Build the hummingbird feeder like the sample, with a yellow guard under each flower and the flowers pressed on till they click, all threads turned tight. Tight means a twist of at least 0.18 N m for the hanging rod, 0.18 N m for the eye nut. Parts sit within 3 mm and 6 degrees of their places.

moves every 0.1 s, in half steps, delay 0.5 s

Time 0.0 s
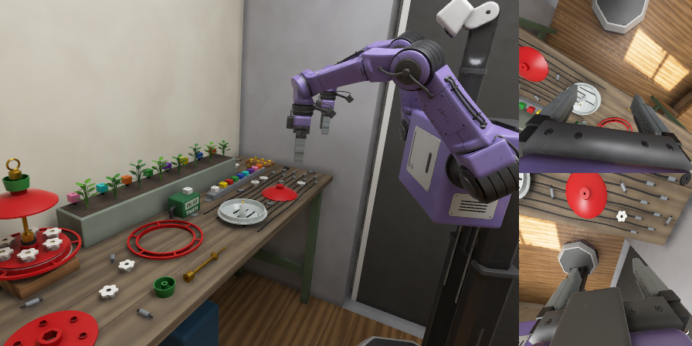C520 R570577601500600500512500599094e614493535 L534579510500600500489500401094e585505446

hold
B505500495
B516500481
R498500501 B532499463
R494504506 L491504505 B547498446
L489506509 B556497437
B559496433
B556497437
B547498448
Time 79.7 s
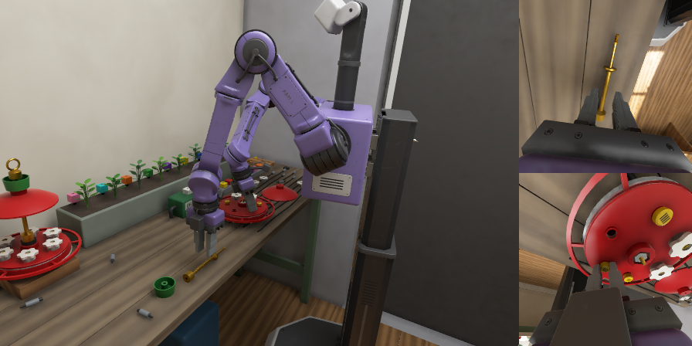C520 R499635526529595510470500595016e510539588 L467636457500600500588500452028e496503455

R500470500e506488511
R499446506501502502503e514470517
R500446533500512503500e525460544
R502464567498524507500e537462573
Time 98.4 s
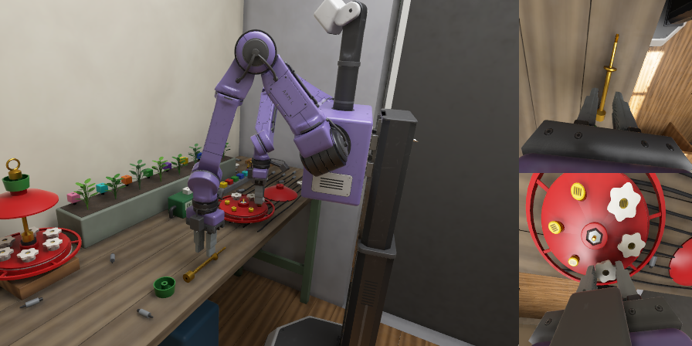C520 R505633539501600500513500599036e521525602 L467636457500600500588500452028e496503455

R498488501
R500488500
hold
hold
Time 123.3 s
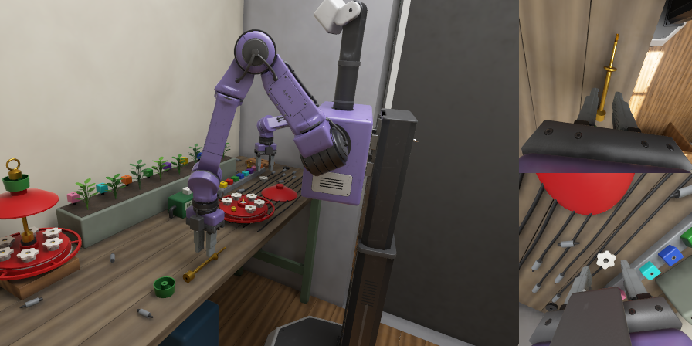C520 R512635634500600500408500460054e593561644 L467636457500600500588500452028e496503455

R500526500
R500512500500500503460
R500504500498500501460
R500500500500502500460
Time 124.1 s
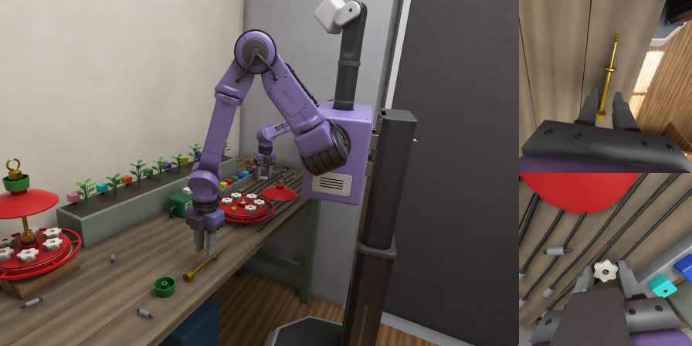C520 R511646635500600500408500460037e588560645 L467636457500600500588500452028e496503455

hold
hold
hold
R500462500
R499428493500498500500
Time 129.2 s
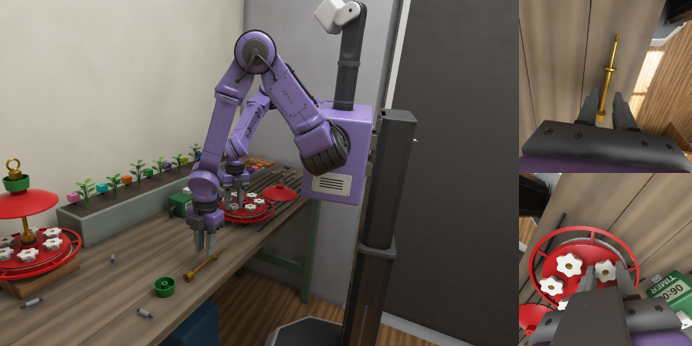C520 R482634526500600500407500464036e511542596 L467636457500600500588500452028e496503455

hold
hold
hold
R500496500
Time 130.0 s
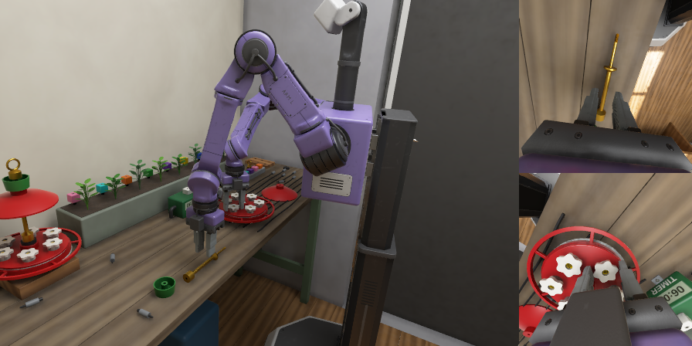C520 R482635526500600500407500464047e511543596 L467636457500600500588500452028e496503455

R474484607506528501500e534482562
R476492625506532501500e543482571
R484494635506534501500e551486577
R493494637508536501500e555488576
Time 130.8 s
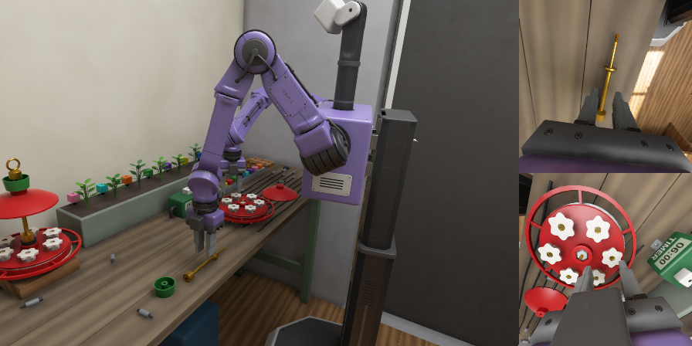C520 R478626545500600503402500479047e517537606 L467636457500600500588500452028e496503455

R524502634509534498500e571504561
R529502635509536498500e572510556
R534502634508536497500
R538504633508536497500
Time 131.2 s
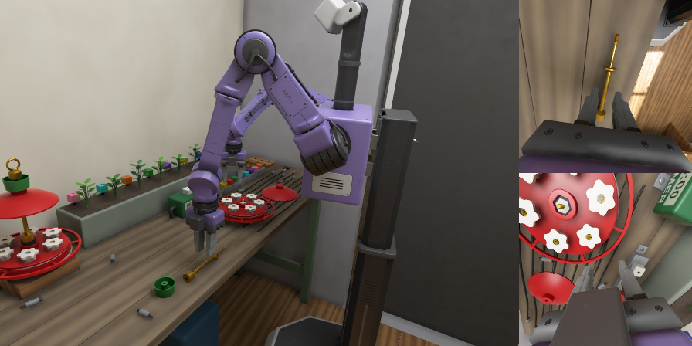C520 R478626569500600507400500501047e528535619 L467636457500600500588500452028e496503455

R541504630508534497500
R546504629508534497500e579518539
R549506627508534497500e580526537
R552508627508536497500
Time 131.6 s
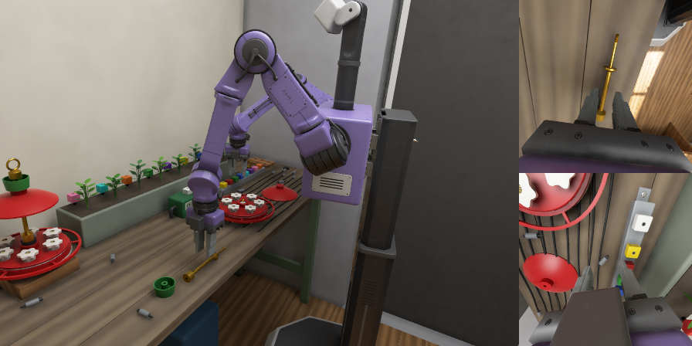C520 R483626592502599511402500522047e540535630 L467636457500600500588500452028e496502455

R556508626508536497500
R559508624508536497500
R564508623506536495500e575534518
R567510621508536494500e572542514
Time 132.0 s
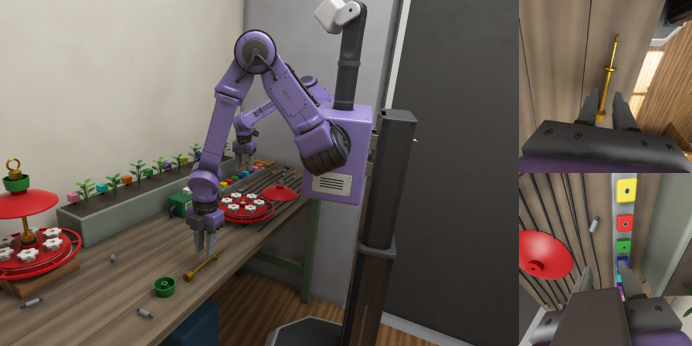C520 R490627615507599513409501542047e554537638 L467636457500600500588500452028e496503455

R573512618508534494500
R576512616508534494500
R579512613505534493500
R582512608505536493500
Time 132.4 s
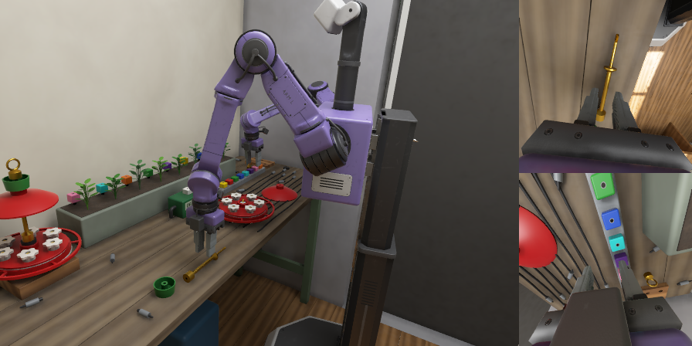C520 R500628636511598514420500561047e569542643 L467636457500600500588500452028e496503455

R589514603505536493500
R595516598505536493500
R603518592505536493500
R605518585505534493500e552566482
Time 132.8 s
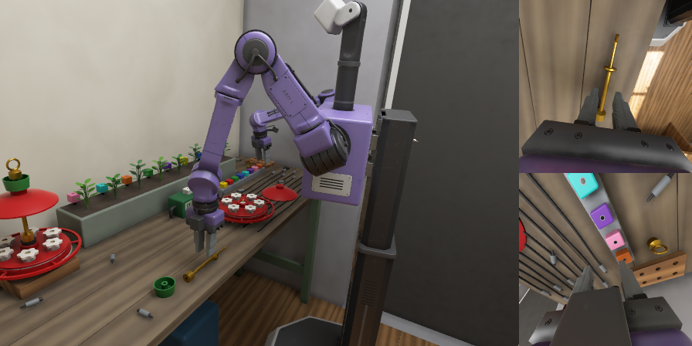C520 R513630657517597515435500576047e581550645 L467636457500600500588500452028e496503455

R593516567504532492500e536548484
R575512548504528492500e524528489
R544506527503518495500
R521502514
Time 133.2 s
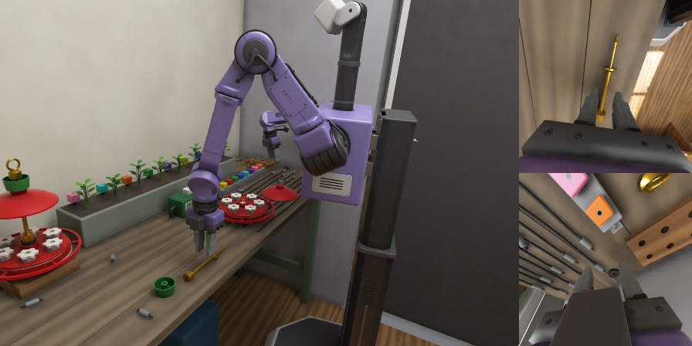C520 R528633674523597512453501588047e593561644 L467636457500600500588500452028e496503455

hold
hold
hold
R500532500502502499500
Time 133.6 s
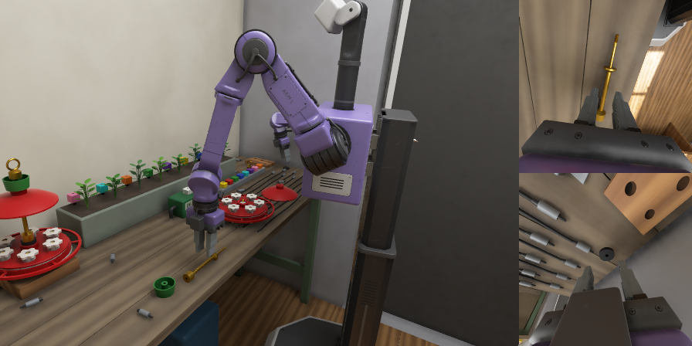C520 R543636685529595508470501595047e600571641 L467636457500600500588500452028e496502455

R500560500
R501568502
R500550503
R501526502
R500512500500500500460
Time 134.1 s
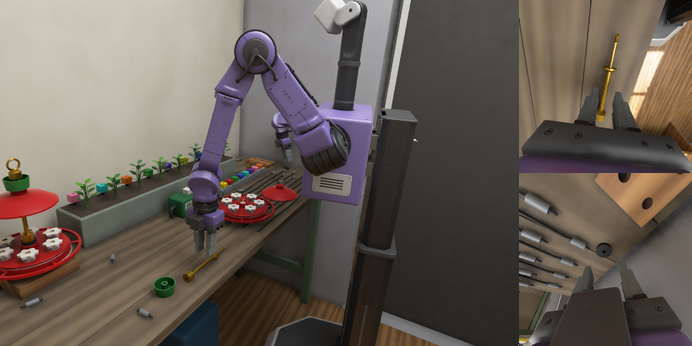C520 R545636686530595508472500596047e601572641 L467636457500600500588500452028e496503455

R500502500500500500460
R500500500500502500462
hold
hold
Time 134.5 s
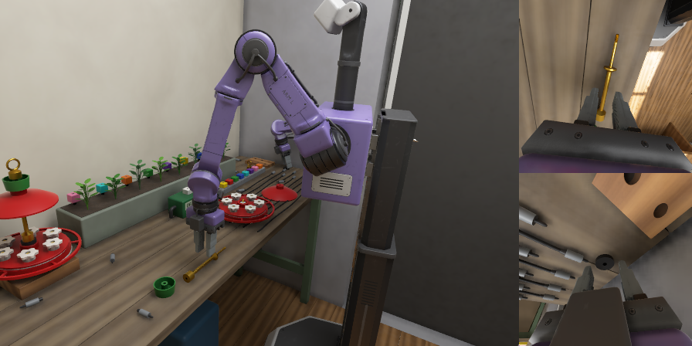C520 R545646686530595509473500596047e598569642 L467636457500600500588500452028e496503455

hold
hold
hold
R499460498
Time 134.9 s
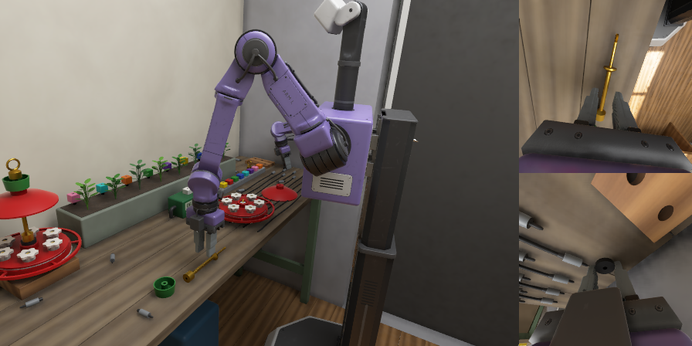C520 R545647686531595509473500596032e597568643 L467636457500600500588500452028e496503455

R499428493500498500500
R500428462
R503456426
R499482392
R492490374e535522480
R485492364e523512487
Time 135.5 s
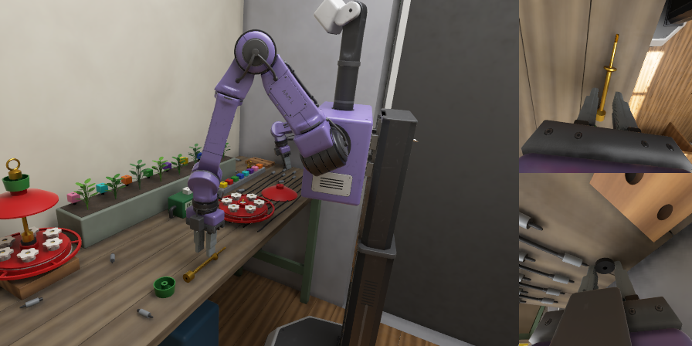C520 R545646686531595508473500596032e598568642 L467636457500600500588500452028e496503455

R481492362
R475492362497500500500
R471492363
R469492364
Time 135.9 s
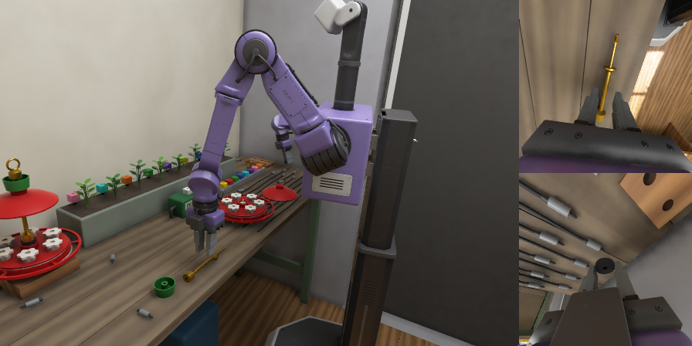C520 R545636676530595509472499596032e605575639 L467636457500600500588500452028e496503455

R465490365
R462490364
R461490366
R461492366
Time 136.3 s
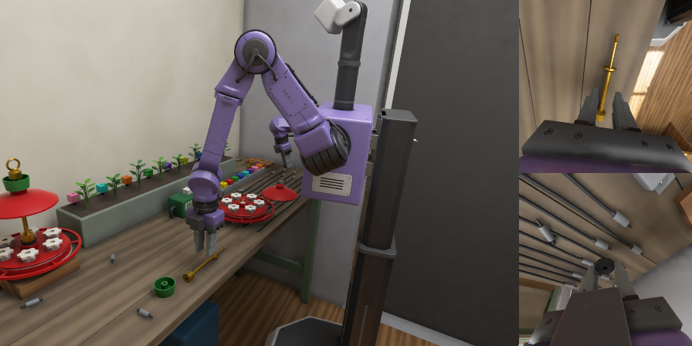C520 R542635653530595510472499596032e608575637 L467636457500600500588500452028e496503455

R459492367
R457492368
R455492368
R450492369
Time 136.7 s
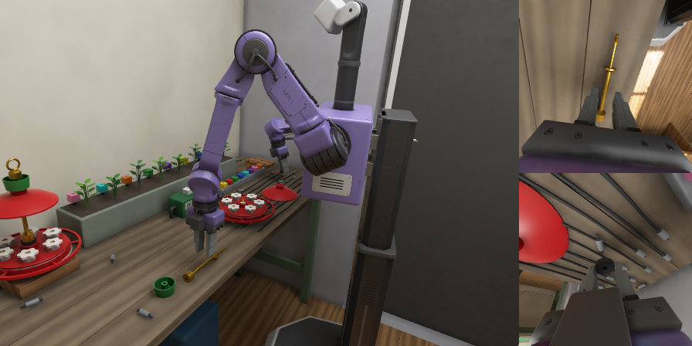C520 R535633630530595510472499596032e600567642 L467636457500600500588500452028e496503455

R449490370e351446449
R447490371e359462438
R447492371e369472427
R444492371e376482420
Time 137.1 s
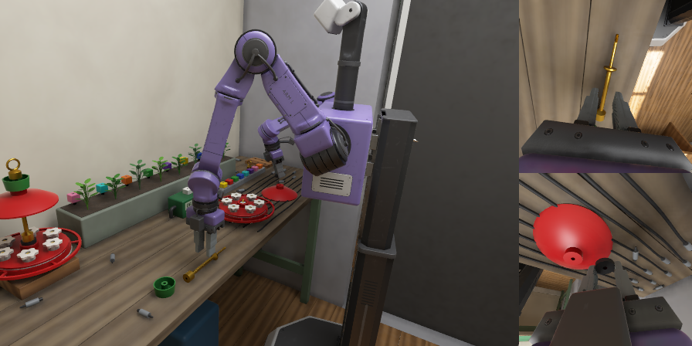C520 R528632608530595510472499596032e577551645 L467636457500600500588500452028e496503455

R441492373e387486411
R437490374e397496408
R434492377e408500402
R429492380e418508402
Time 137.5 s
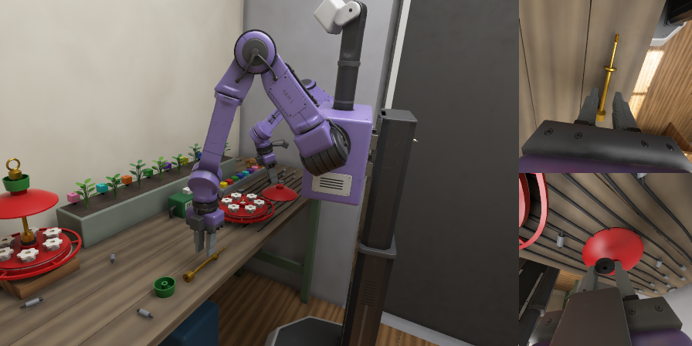C520 R519630586530595510472499596032e551540637 L467636457500600500588500452028e496503455

R428492386e429508400
R433492405e445512414
R448494427e461514434
R468498459e479508460
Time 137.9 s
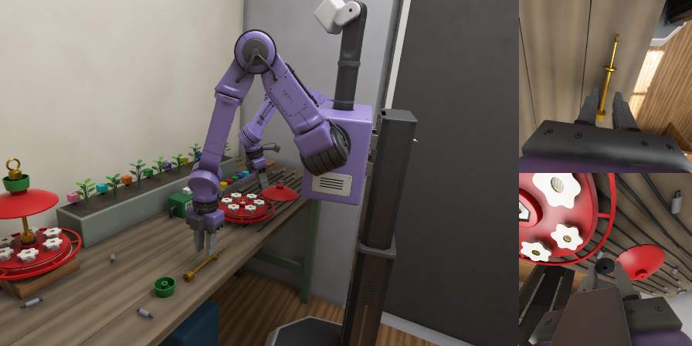C520 R509628564530595509472499596032e530536622 L467636457500600500588500452028e496503455

Re491504482
hold
R500500500
hold
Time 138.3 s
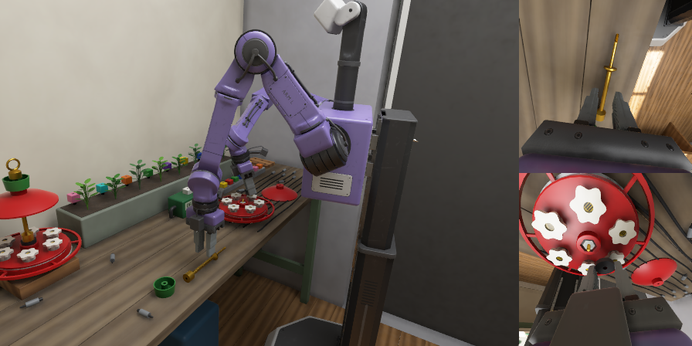C520 R496627545530595509472500596032e517538605 L467636457500600500588500452028e496503455

hold
R499508498
R499518498
R499530498
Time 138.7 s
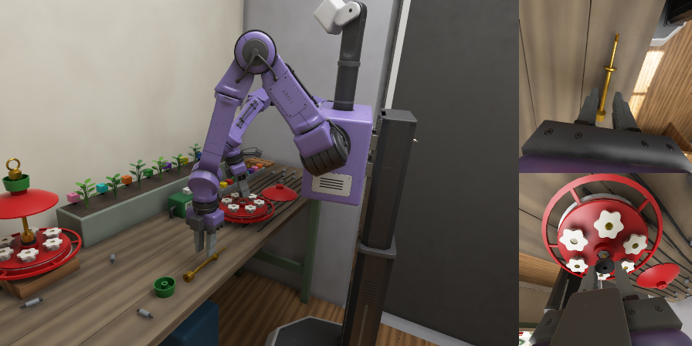C520 R492627540530595509472500596032e514539600 L467636457500600500588500452028e496503455

R500536500
R500528500
hold
hold
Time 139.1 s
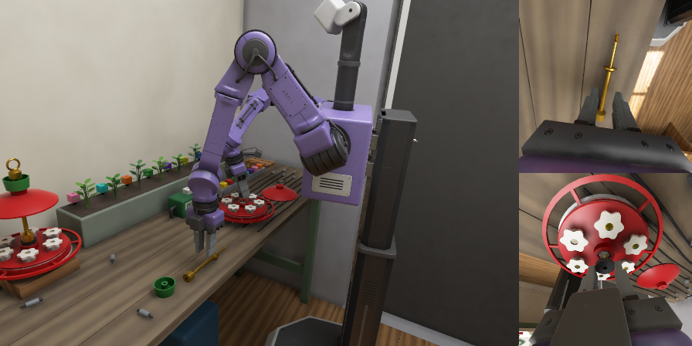C520 R492627539530595509472500596032e514539600 L467636457500600500588500452028e496503455

hold
L500532497
L501562494500502500500
L502570496
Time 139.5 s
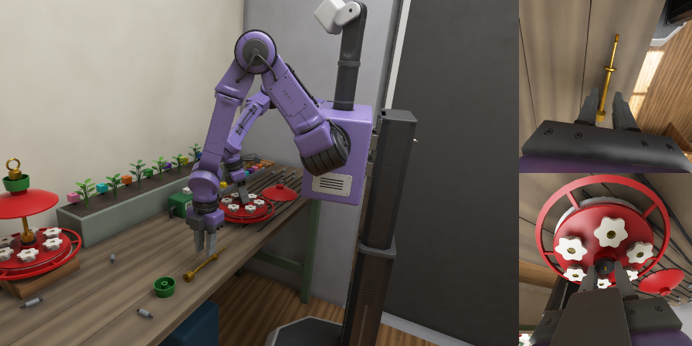C520 R492633539530595509472500596032e513542599 L467636457500600500588500452028e496503455

L499552498
L500526500
R500500500500500500511 L500512500500500500472
hold
L500502500500502500500
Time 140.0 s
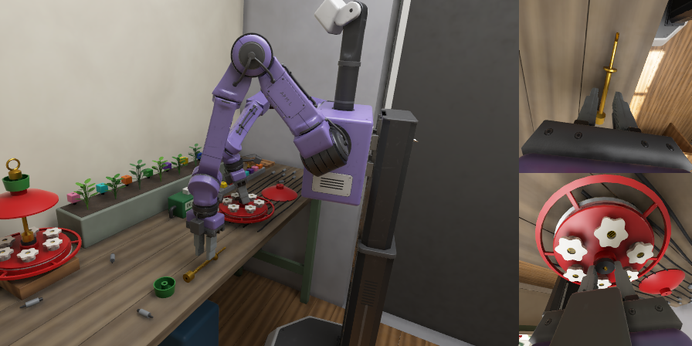C520 R492633539530595508472500596032e513542599 L467641456500600500587500452028e492506455

hold
hold
hold
hold
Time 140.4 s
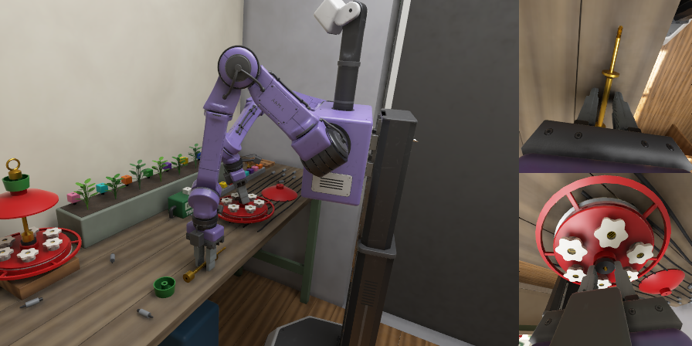C520 R492633539530595509472500596041e513542599 L467648456500600500587500451028e487511455

hold
R500472500e506488508 L500462500500498500500
R500442500500498503497e513470510 L501426504502498499500
R498412501498488507500e522452516 L507416522511496494500
R501400502496478511500e528446519 L517434545520496490500
R498390501494468515500e534440521 L522454564530494484500
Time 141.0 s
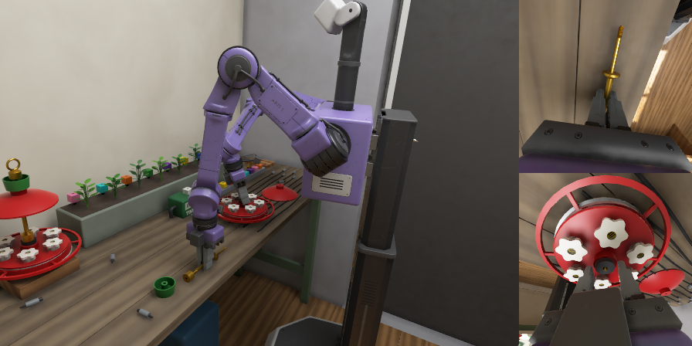C520 R492633539530595509472500596043e512542599 L467648456500600500587500450009e487511455

R494382499492462519500e539442528 L521460575536494482500
R494376499490458520500e543446529 L521462582540492479500
R497374500489458519500e545454531 L525460587541492481500
R498372501488458517500e543460529 L526462589541492481500
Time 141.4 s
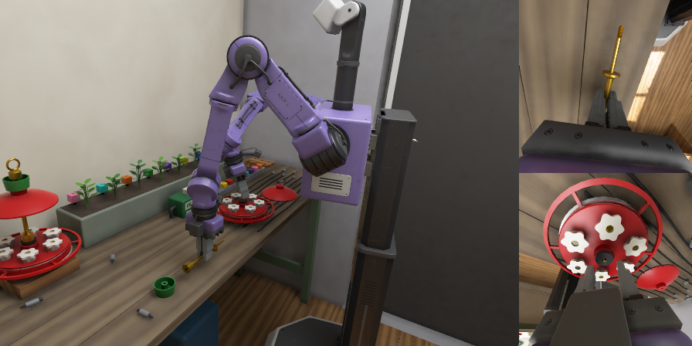C520 R491625539529595509471500596040e514538601 L467639457501600502587500451009e494504454

R497376500487460515500e542468528 L526462589541494481500
R496394498487462515500e534478527 L524464588542492479500
R498420497489460511500e523492523 L524466588544492481500
R498454497492434506500e503516520 L522466590544492481500
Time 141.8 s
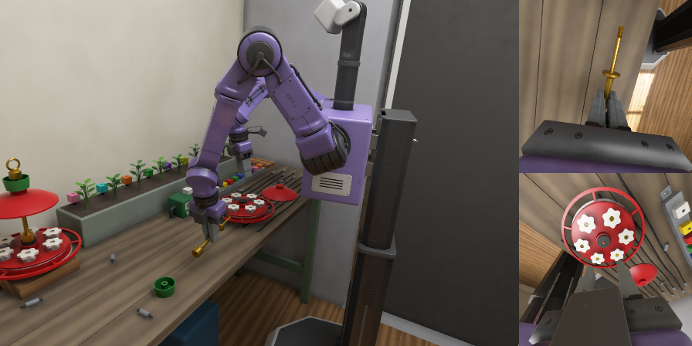C520 R491605539516598509451500587040e521528605 L471631469511597521589500455009e499502442

R499480498496406501500e484538515 L524468588542492482500
R500496500498382501500e474554513 L524468588543492484500
R498500501500376500500 L524468588543492484500
R500502500500372500500e472560507 L524468588543492484500
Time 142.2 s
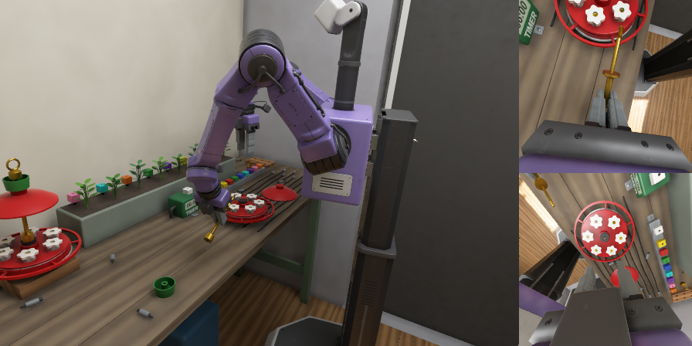C520 R490583539504600503431500572040e529521610 L476625484520587544591500459009e499506430

R500502500500374500500 L522468587543492484500
R500502500500372500500e473562501 L522470587544492485500
R500502500500374500500 L520472586544490485500
R500500500500372500500e475560494 L520474586543490487500
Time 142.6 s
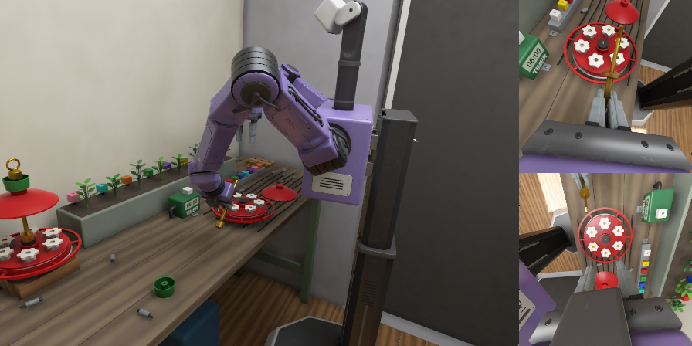C520 R490577539500600500405500531040e528526614 L480619500526571566593500463009e496516419

R500500500501374502500 L520476584543490487500
R500500500501372502500e478562492 L521478585543492487500
R501500502501374502500 L520482581543492487500
R500500500500374500500e488534491 L516488569541492488500
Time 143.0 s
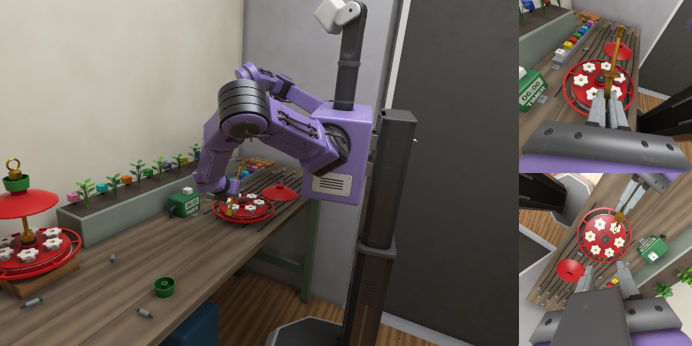C520 R490577539500600500410500455040e523536615 L484613515529549582594500467009e491531412

R500500500500374500500e495510494 L512492551535492490500
R502500499500372500500e500500500 L506496531523494494500
R502500499500372500500e500500500
R503500500500372500500e500502500
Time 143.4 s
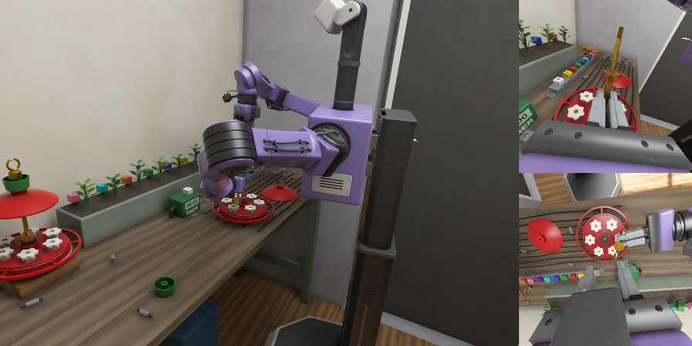C520 R490577539500600500467500406040e519546614 L488609531528524593596500471009e485549411

R500500500500374500500e499502498
R500500500500372500500e499502498
R500500500500372500500
R502500499500372500500
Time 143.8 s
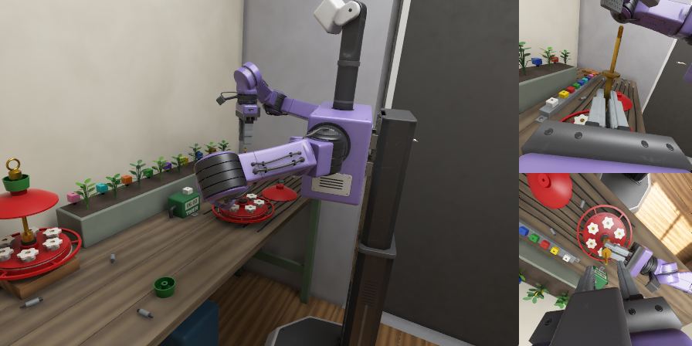C520 R490577539500600500542500409040e518551613 L490607541525502597597500475009e481565415

R502500499500380500500
R500500500500416500500
hold
hold
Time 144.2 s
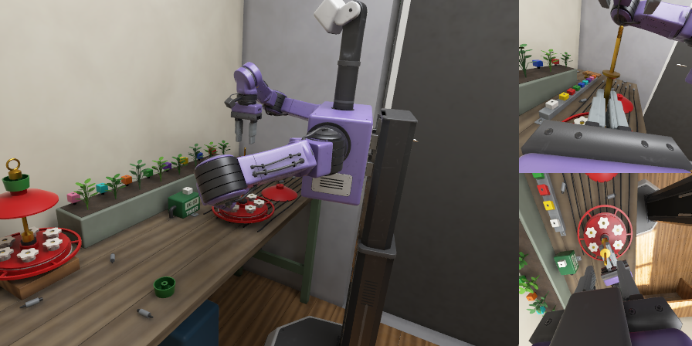C520 R490577539500600500594500465040e518551612 L490607541525500597597500475009e481565415

hold
hold
R500498500500500500500 L503514500502498499500
L503526500
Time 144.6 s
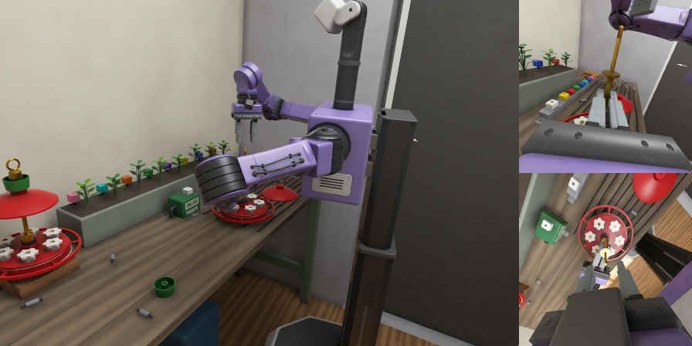C520 R490577539500600500594500535040e516557611 L490607541525500597597500475009e481565415

L502532499
L500524500
L500514500
hold
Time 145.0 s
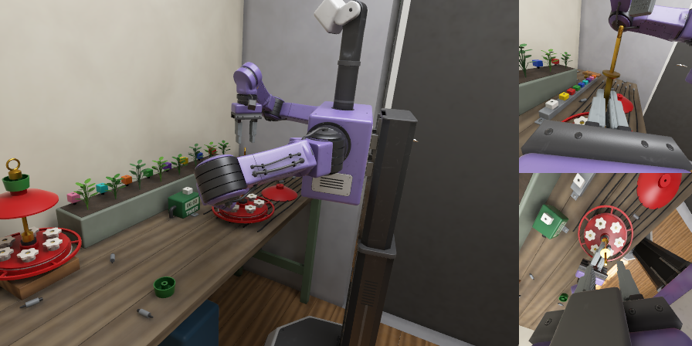C520 R490577539500600500592500539040e516557611 L490607541525500597597500475009e481565415

hold
hold
R501546502501500502500
R500590503
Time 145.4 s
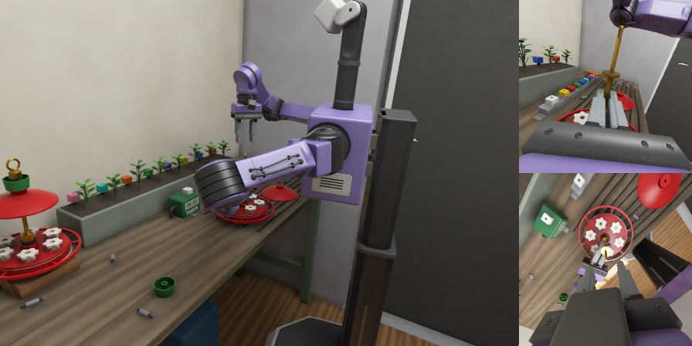C520 R490577539500600500592500539040e516557610 L491611541524499597597500476009e481568416

R501626502
R500624503
R501596502
R500560500
R500528500
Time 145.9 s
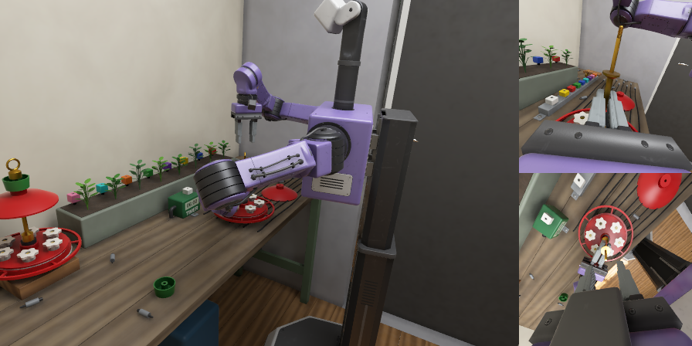C520 R490578539500600500592500539040e516558611 L491611541524499597597500476009e481569416

R500512500
R500504500
hold
hold
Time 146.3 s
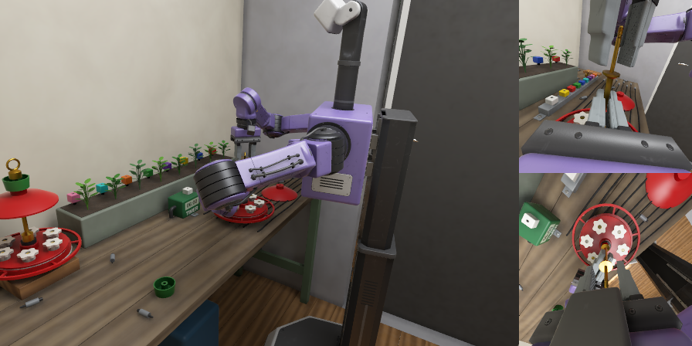C520 R490599539500600500592500539040e518577611 L491611541524499597597500476009e481569416

R500500500500500500478 L502508499500500500540
L502508499500500500540
L500504500500500500532
L500500500
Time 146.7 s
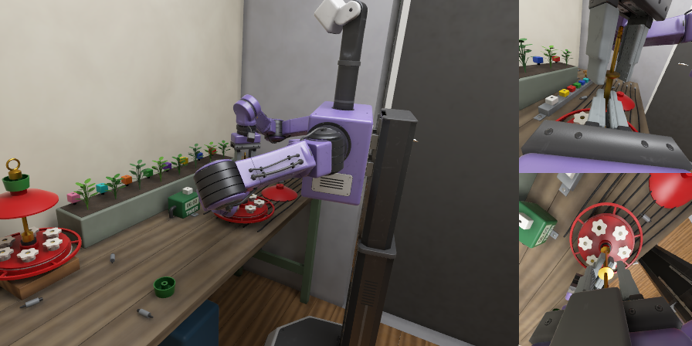C520 R490603539500600500592500539040e519581610 L491611541524499597597500476009e481569416

R500500500500524500500 L498502497494504502540
R500500500500568500492e498480507 L495510491487510503540
R500500500500608500500e498450520 L492516486477516506515
R500500500500628500500 L489524483471518508500
R500500500500632500500 L489526483469520512500
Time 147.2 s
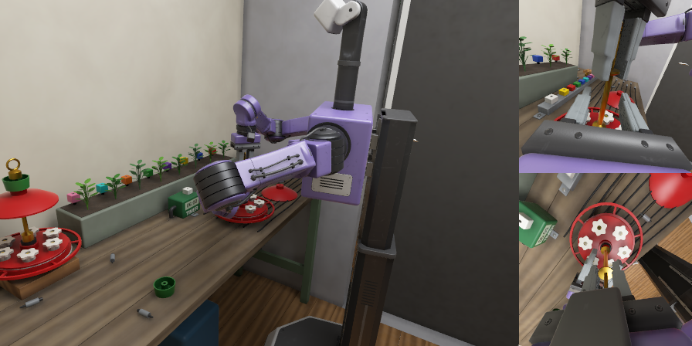C520 R490603539500600500592500539025e519580610 L491612541524499597597500476050e481569416

R500500500500634500500 L490530480467522513500
R500500500500634500500e504442518 L491532482466522514500
R500500500500634500500 L491532482467522516500
R500498500500634500500e505448509 L492530483468522515500e492452535
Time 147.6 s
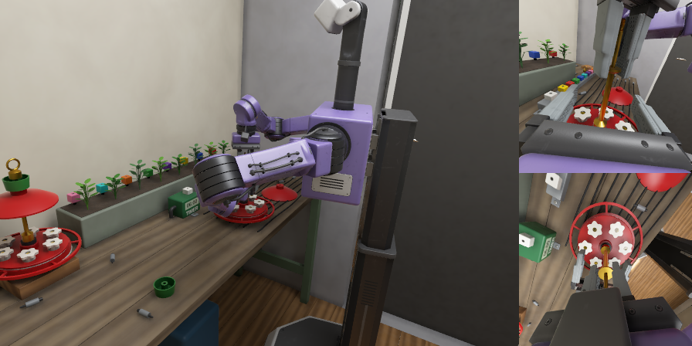C520 R490603539500600500600500508025e519577612 L490614540528506596596500472094e480565417

R500498500500634500500 L493526485471520515500e492440555
R500498500500634500500 L496530488479514512500
R500498500500634500500e506444501 L496540495488508507500
R500498503500634500500 L499546498
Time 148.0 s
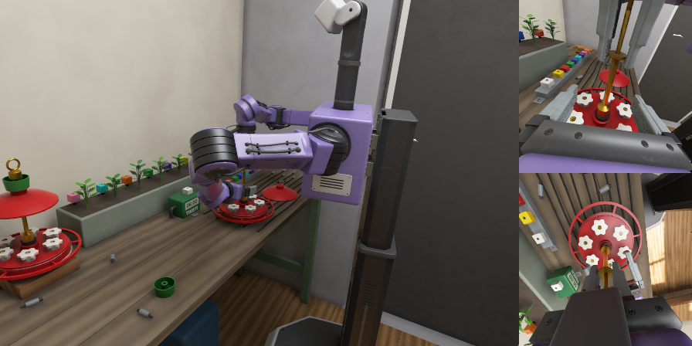C520 R490603539500600500574500433025e519565615 L488619537539526588592500460094e477552423

R500500500502634499500e506442495 L500542500
R500500500502634499500e508440494 L500526500
R501500502502634499500e508444491
R501498504500634500500
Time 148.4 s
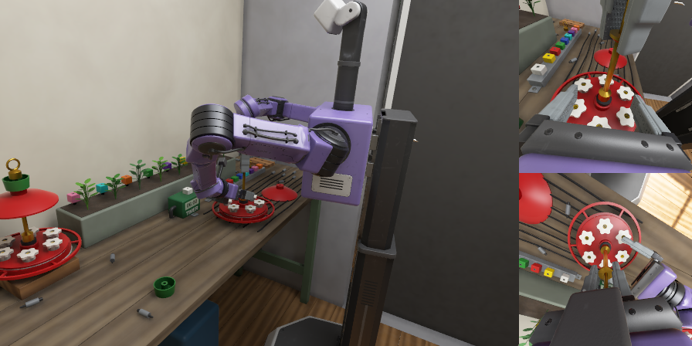C520 R490603539500600500503500400025e520556617 L487624534546545577586500449094e475542432

R500498503500634500500e513444490 L500512500
R501498502500634500500
R501498502500634500500e513446485
R502498503500634500500
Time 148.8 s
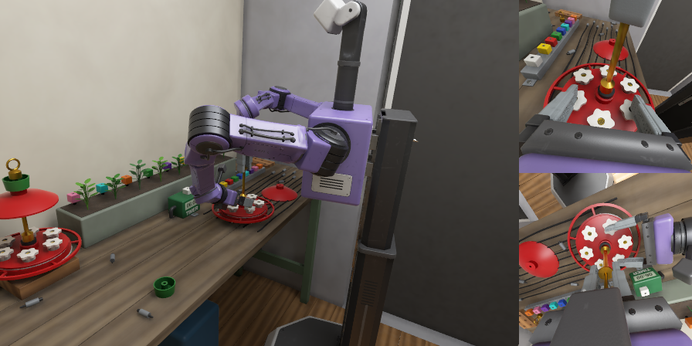C520 R490603539500600500429500429025e521546617 L487630534547546576585500448094e473545435

R502498503502634499500e515444480
R502498503500634497500
R502498503500634497500e516444472
R502498503500634497500
